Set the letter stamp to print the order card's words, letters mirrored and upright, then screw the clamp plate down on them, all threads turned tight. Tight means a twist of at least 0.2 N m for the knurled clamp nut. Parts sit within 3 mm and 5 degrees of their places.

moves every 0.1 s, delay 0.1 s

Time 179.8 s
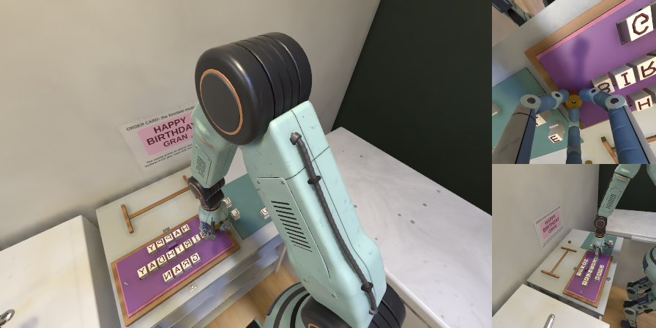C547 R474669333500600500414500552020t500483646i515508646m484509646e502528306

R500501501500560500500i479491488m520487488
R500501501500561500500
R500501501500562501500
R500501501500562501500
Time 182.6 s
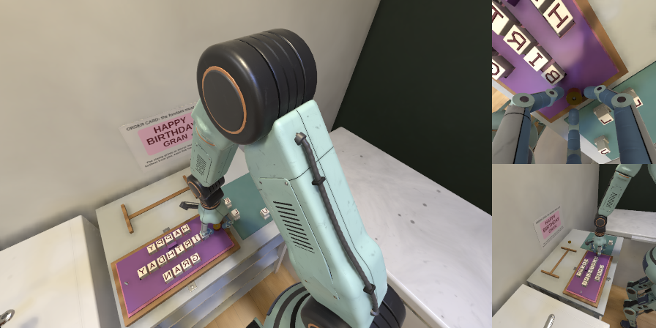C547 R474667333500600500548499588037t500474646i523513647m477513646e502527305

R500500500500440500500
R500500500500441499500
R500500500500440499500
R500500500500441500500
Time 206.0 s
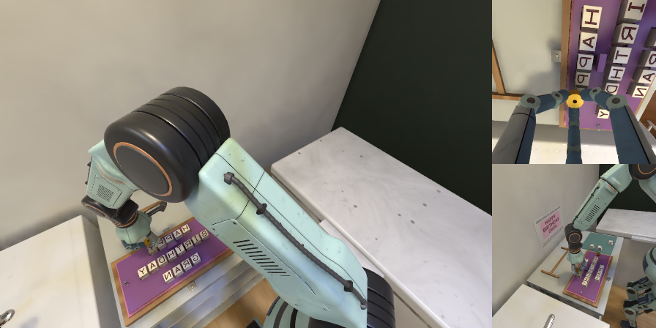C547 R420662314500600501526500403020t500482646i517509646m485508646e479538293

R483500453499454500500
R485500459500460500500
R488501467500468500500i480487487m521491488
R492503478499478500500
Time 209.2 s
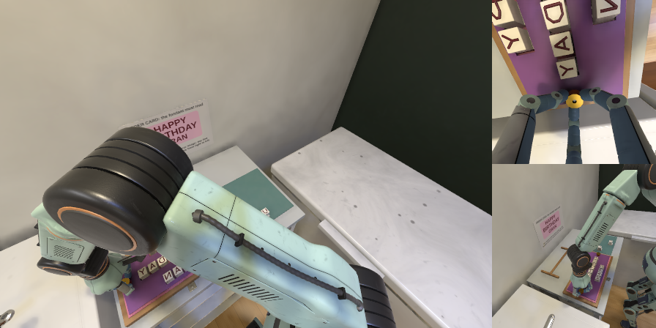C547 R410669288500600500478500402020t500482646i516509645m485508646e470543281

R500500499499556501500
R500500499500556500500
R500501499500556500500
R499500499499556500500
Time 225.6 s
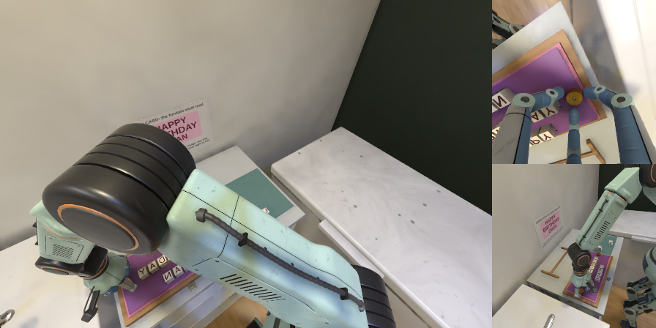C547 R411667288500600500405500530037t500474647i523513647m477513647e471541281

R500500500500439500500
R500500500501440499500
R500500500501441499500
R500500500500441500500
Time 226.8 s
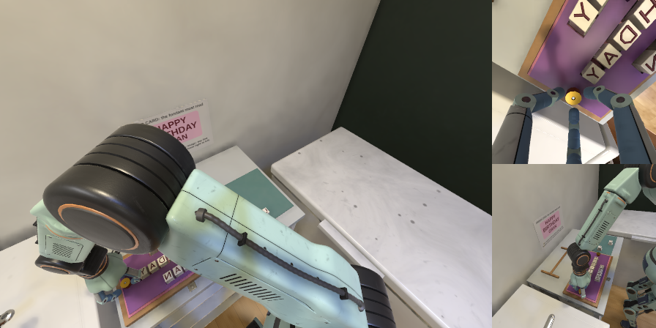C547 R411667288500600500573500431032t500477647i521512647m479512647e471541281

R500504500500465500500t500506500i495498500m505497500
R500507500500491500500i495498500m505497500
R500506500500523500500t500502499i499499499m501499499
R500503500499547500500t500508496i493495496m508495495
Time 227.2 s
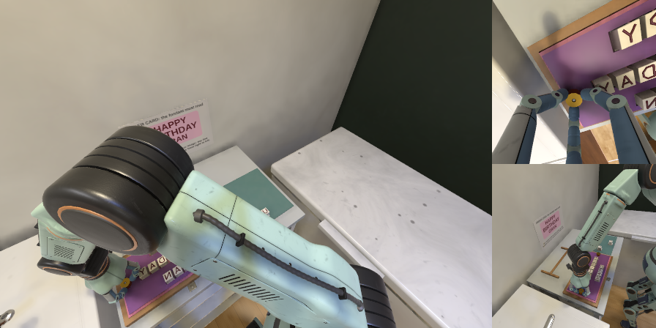C547 R411669288500600500592500462023t500481648i517510647m484510647e470542281

R500501500499558501500t500513493i486492492m514491491
R501500500500562500500t500515493i483491491m516489491
R501500500500560500500t500517492i481489489m518487489
R500500500500561500500t500518491m519487488
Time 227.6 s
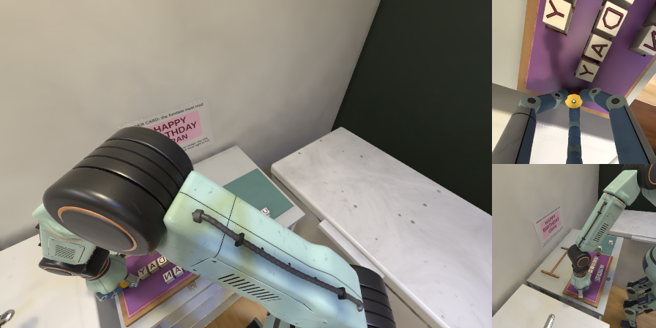C547 R411669288500600500532500405020t500482647i515509646m485510646e470542281

R501500500499560500500
R501500500499559500500m519486488
R501500500500561500500
R501500500500560500500i482488489
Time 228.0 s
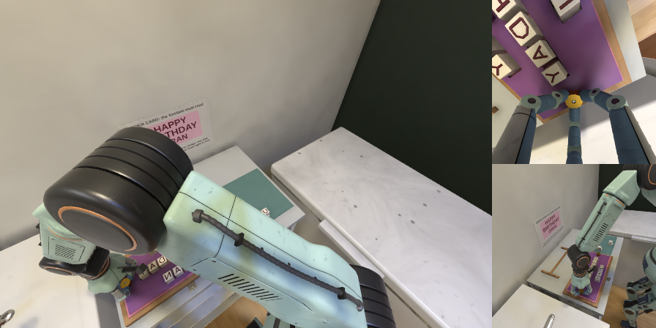C547 R411669288500600500446500416020t500482646i515510646m485510646e470543281

R501500500500560501500
R501500500500559501500
R500500500499561500500
R500500500499560500500
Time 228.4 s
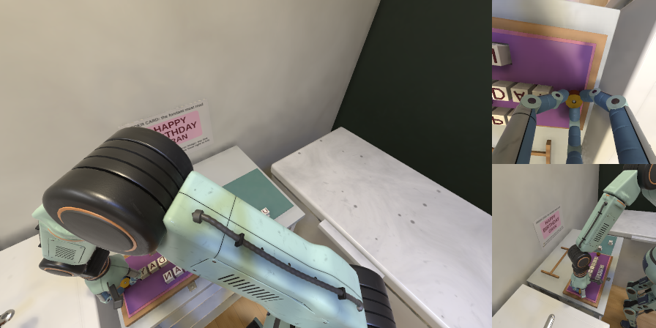C547 R411669288500600500401500489020t500483646i515510646m485510646e470542281

R501500500499561501500
R501500499500560501500
R500500499500559500500m518485488
R500500500500560500500
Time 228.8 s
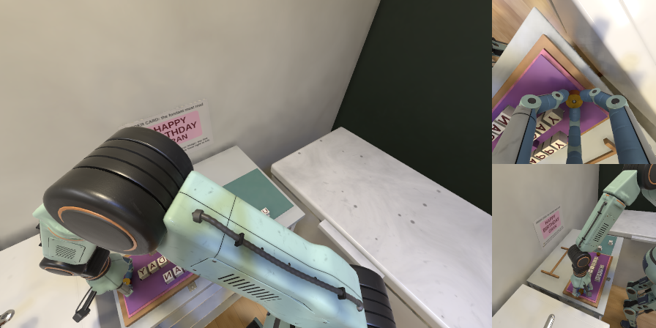C547 R411670288500600500430500572020t500483646i515510646m485510646e470543281

R500500500499560501500
R500500500499561501500
R500500500500561500500
R500500499500561500500
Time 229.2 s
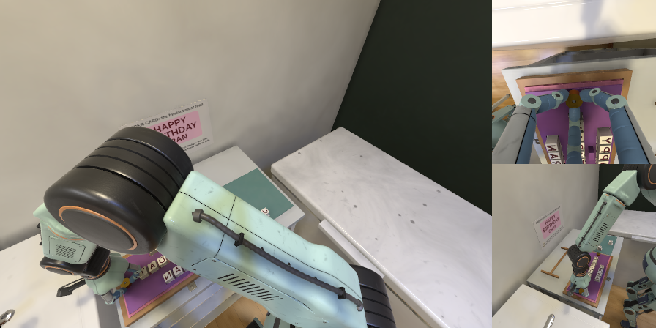C547 R411670288500600500512500599020t500482646i515510646m485510646e470543282

R500500499500560500500
R500500500500559500500t500513494i486490492m514488492
R500500500500559501500t500505498i495496498m505496498
R500499500500557501500t500499500i501501500m499501500
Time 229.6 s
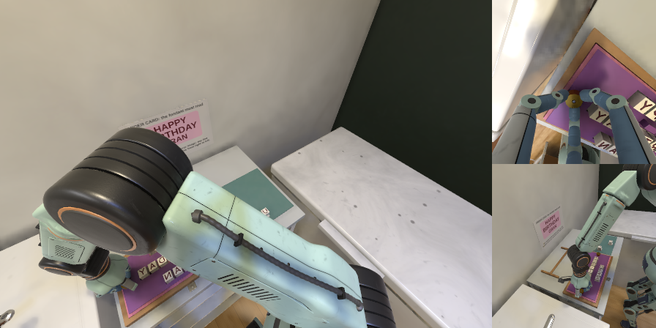C547 R411670288500600500585500553020t500482646i515510646m485510646e470543281

R500496500500536500500t500497500i502502500m497502500
R500494500500513500500t500496500i504503500m496502500
R500495500t500493500i506504500m493503500
Rt500494500i505502500m494502500
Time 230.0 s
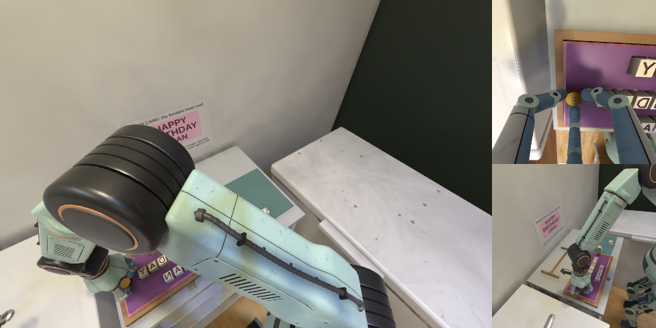C547 R411668288499600500599501512028t500478647i519512646m482512646e471542281

Rm496501500
hold
R500500500500496500500
R500500500500476500500
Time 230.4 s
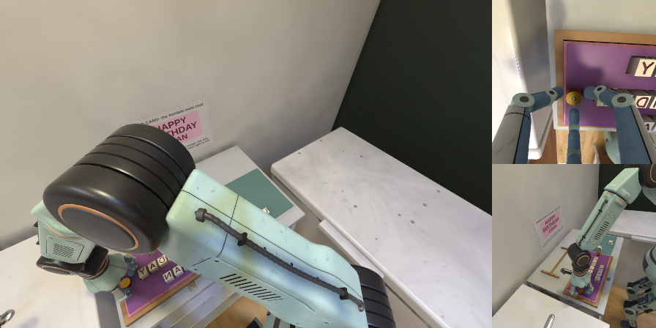C547 R411668288500600500599501513037t500473647i523513646m477514646e471541281

R500500500500455499500
R500500500501445499500
R500500500500441500500
R500500500500442500500
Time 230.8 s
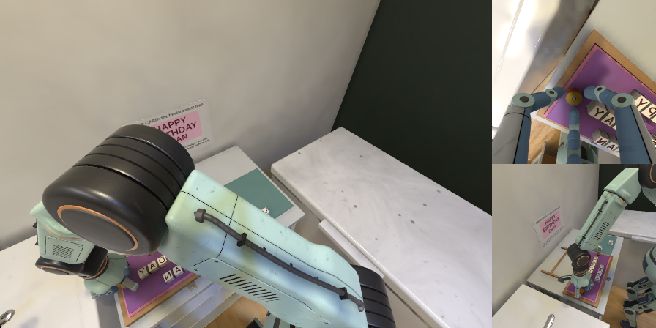C547 R411668288500600500570500572037t500473647i523513646m477513646e471542281

R501500500500443500500
R501500500500442500500
R500500500500441500500
R500500500501442500500
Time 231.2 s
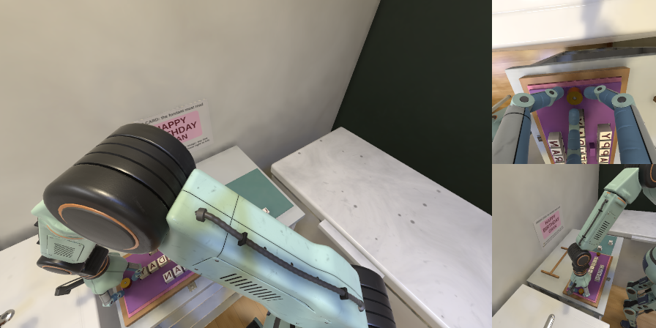C547 R411668288500600500491500600037t500473647i523513646m477513646e471541281

R500500500501442499500
R500500500500443499500
R500500500500443500500t500506500i496497500m505497500
R500500500500442500500t500503500i499499500m501499500
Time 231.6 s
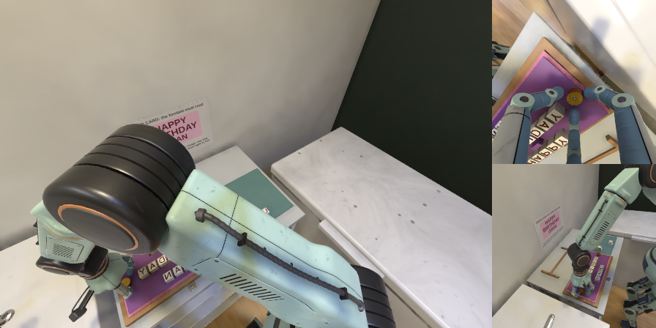C547 R411668288500600500418500557037t500473647i523513646m477513646e471542281

R500501500500447500500t500507497i492495497m509495497
R500504500500466500500t500505500i496498500m504498500
R500507500500492500500
R500505500500522500500i499500502m497502502
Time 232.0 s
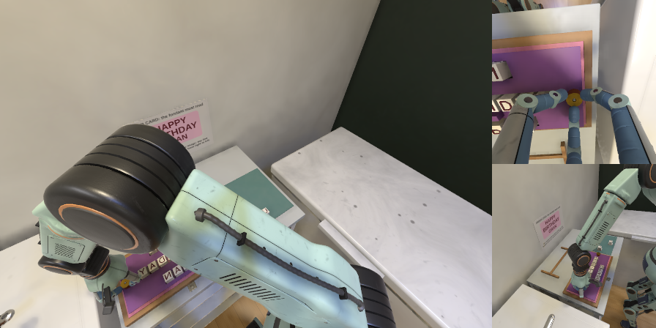C547 R411669288499600500400499499024t500481646i517510645m482510646e471542281

R500502499500545500500t500502499i497498499m504498498
R500500499500556500500t500508496i488493494m512493494
R500500500500558500500t500514492i481490488m520488488
R500500501500558500500t500514492i480490488m520487488
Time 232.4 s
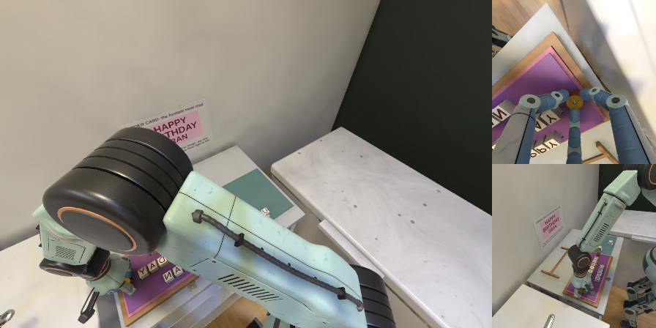C547 R411670288500600500421500561021t500483645i517508646m484511646e470543281

R500500500500559500500t500513493i480492489
R500499500500558501500m518488489
R501499500500559501500i480493489m517487489
R501499500499558501500
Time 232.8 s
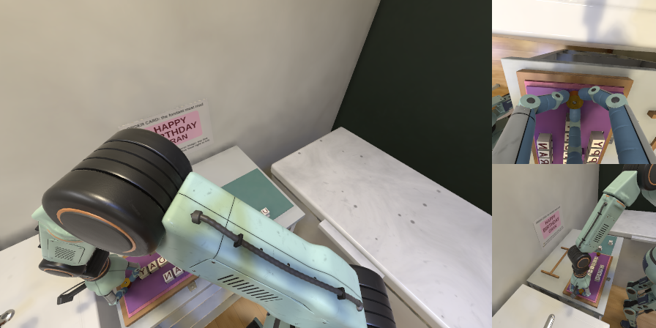C547 R411670288500600500494500600020t500484645i517506645m485511645e470543281

R501499501499559500500
R501499500500559500500
R502499500500558500500t500510495i485495492m513490492
R502499500500558501500t500503499i494499498m505497498
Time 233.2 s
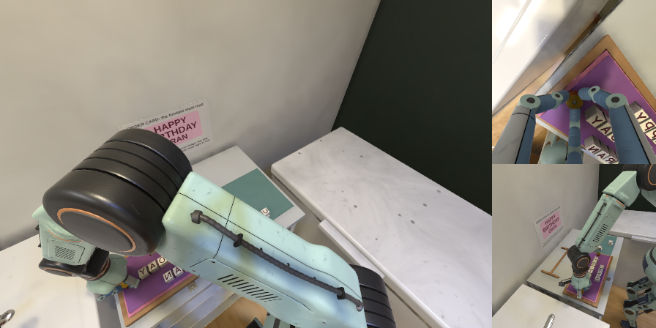C547 R411670288500600500573500568020t500483645i517506645m485511645e470543281

R502499500500554501500t500499500i501501500m499501500
R501495500500534500500t500498500i502503500m496501500
R501493500500513500500t500497499i502505500m494500500
R500494500
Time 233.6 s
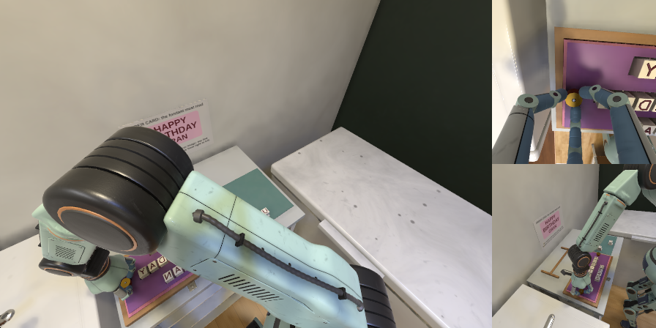C547 R411669288500600500599500513026t500479646i520507645m483512645e470542281

hold
Rt500497501i501502501m498501501
Rt500497501i501503501m498500501
R500500500500496500500t500496501i501503501m497500501
R500500500500477499500
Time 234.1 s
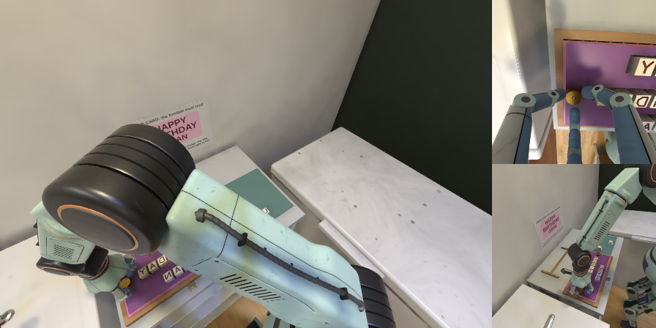C547 R411668288499600500599500513032t500476646i522510646m480513646e471541281

R500500500500457499500t500498501i501502501
R500501500500447500500i501501500
R500500500500445500500
R500500500500445500500i500501500
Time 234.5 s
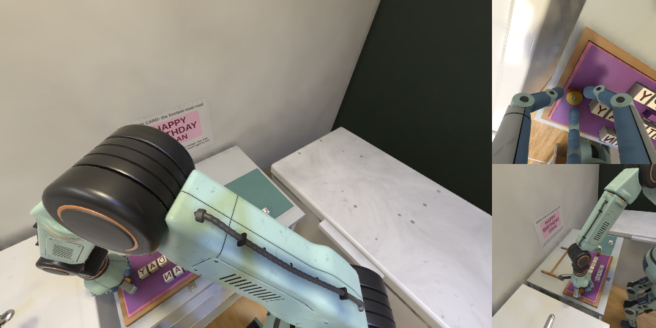C547 R411668288500600500579500562036t500474647i523512647m478513646e471542281

R500500500500446500500
R500500500500445500500
R500500500501444499500
R500500500501444499500
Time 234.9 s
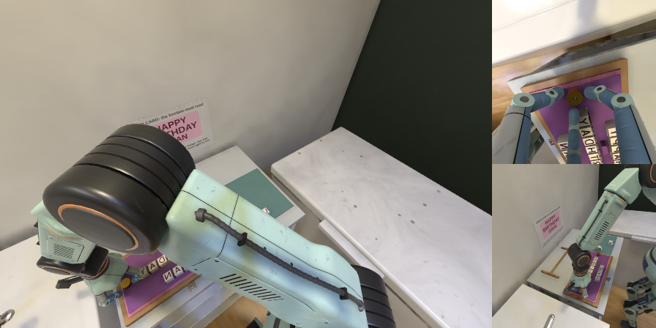C547 R411668288499600500510500600037t500473647i523513647m478513646e471542281

R500501500500446500500
R500500500500445500500
R500500501500445500500
R500500500500445499500
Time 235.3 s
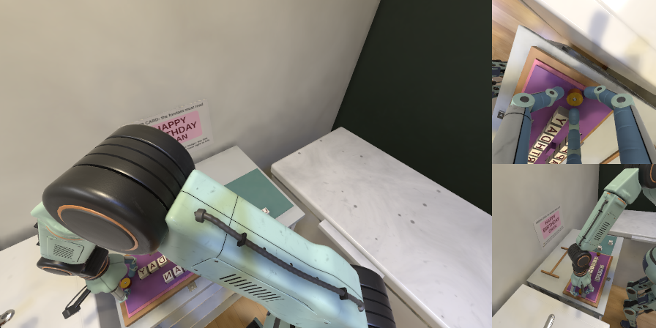C547 R411668288500600500433500575037t500474647i523513647m478513646e471542281

R500500500500444499500
R499500500500445500500
R499501500500449500500
R500504500501468500500
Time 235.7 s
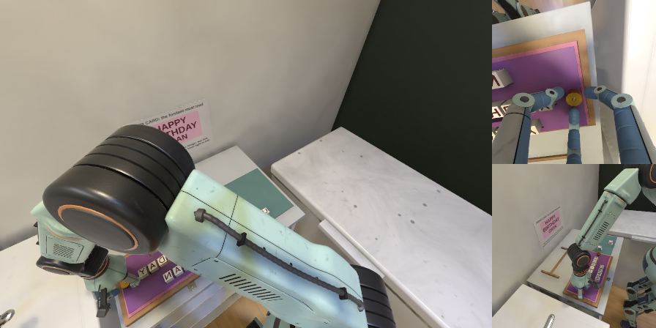C547 R411668288500600500400500501037t500474647i523513647m478513646e471542281

R500507500t500506500i495497500m504497501
R500505500t500512500i489494500m509494501
Rt500512500i489494500m510494500
Rt500503498i495496497m505497497
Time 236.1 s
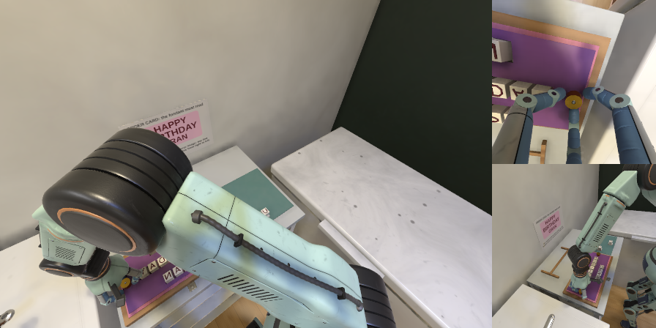C547 R411670288500600500404500473029t500479647i520512647m481511647e470543281

Rt500511493i484489489m515492490
Rt500519487i475482480m525486481
Rt500519489m524486483
R501500500500504500500t500521488i476479481m525486482
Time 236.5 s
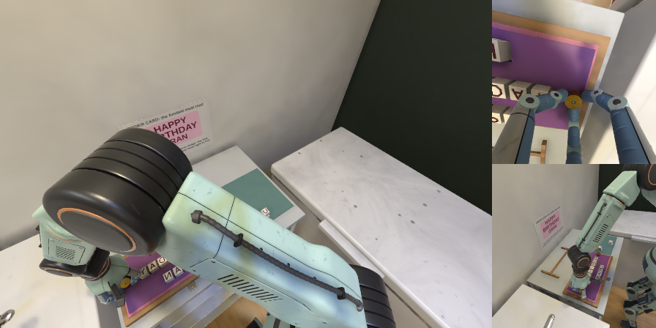C547 R411670288500600500404500473023t500481646i515513646m484509646e470543281

R501499500500508500500
R501499500500510500500m525487483
R501499499500511500500
R501499499501511499500
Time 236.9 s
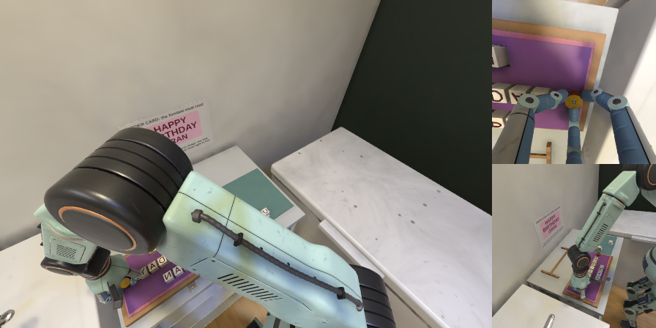C547 R411670288499600499402499482022t500482645i517512646m485509645e470543282

R501499499501510499500
R500499499501510500500i474481480m522484484
R500499499501511500500
R500499499501511500500m520482484
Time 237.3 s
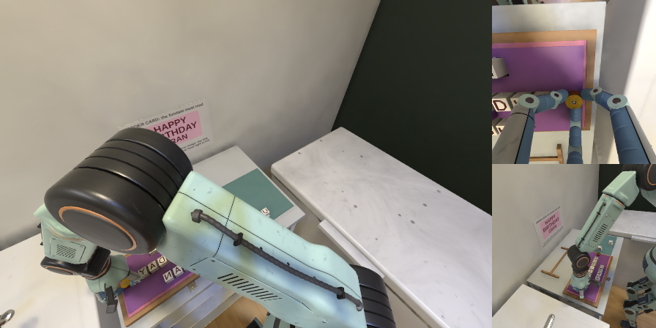C547 R411670288500600499400500497022t500482645i518510646m487511645e470543282

R500499499500510500500
R500499499500510500500t500520489i472485481m519481484
R500499499501511500500
R500499499501511500500i472487481m518479484
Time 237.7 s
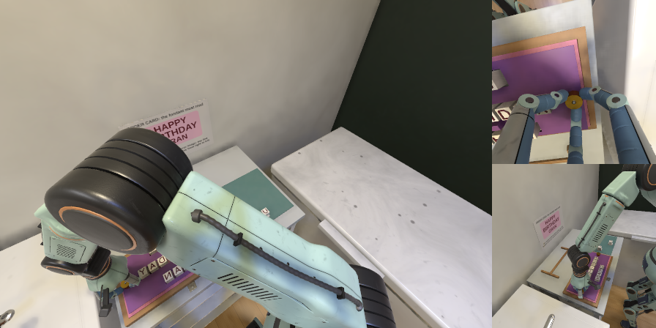C547 R411670288500600499401500513021t500482645i518507646m488512645e470543282

R501499499500510500500
R501499499500510500500i472490481m517477484
R501499499500511500500
R500499499500511500500i473492483m516475483
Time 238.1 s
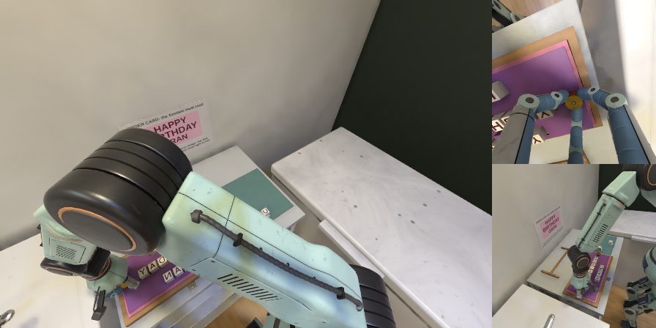C547 R411670288500600500404500528019t500482645i517505645m488513645e470543281

R501499500500511500500
R501498500500511500500i473494484m516474483
R501498500500511500500
R501499500500511501500t501520489i473494484m516473483
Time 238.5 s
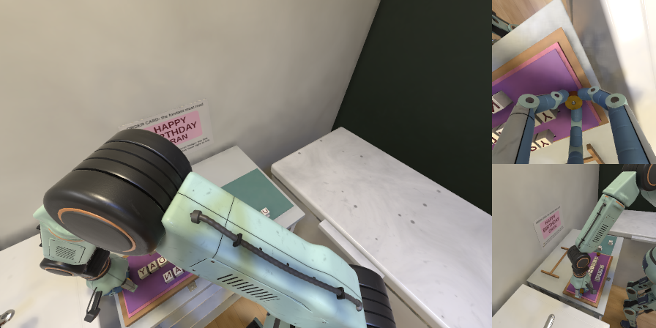C547 R411670288500600500409500542019t500482645i516506645m487512645e470543281

R501499499500511501500
R501498499500511500500t501520489i473495484m515472483
R501499500500511500500
Rt501520489i472496484m515471482
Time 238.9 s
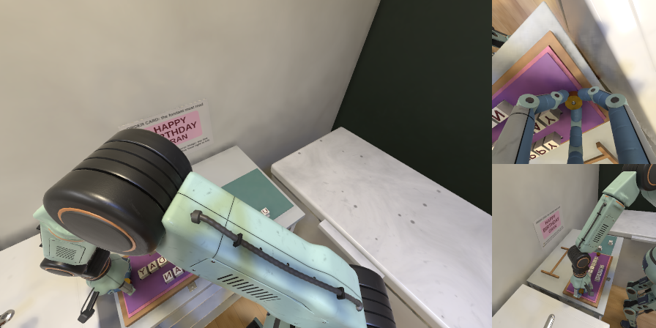C547 R411670288500600500416500555019t500482645i516506645m487512645e470543281

R501498500500503500500
hold
Rt501520488i473497484m516471481
hold
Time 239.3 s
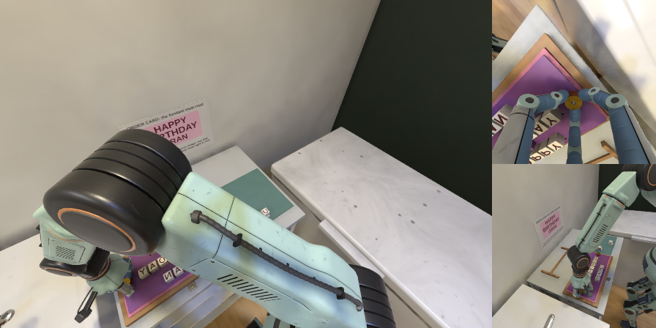C547 R411670288500600500420500560019t500482645i516507645m485510645e470543281

hold
Rt501520489m519476482
hold
hold
R500499500500504500500
